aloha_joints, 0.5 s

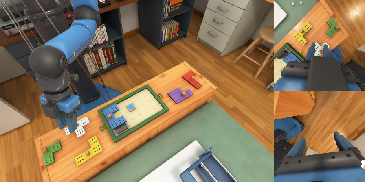R joints 26 22 89 0 -109 109, 512 -427 82, 1 0 -100, 71 -71 1, 94. L joints -34 20 89 6 -91 -17, 515 -106 83, 20 -26 -94, -79 -61 0, 29. Torso joints 790. Base. Camera 807 -5 530, -51 28 -81, 53 84 -5
[-0.595, 0.347, 1.555, 0.103, -1.581, -0.303, 0.30, 0.456, 0.375, 1.548, 0.007, -1.911, 1.902, 1.00, 0.790, 0.000, 0.000, 0.000]

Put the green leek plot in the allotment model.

[-0.800, 0.480, 1.278, -0.081, -1.391, 0.219, 0.30, 0.455, 0.375, 1.549, 0.007, -1.912, 1.903, 1.00, 0.790, 0.000, 0.000, 0.000]
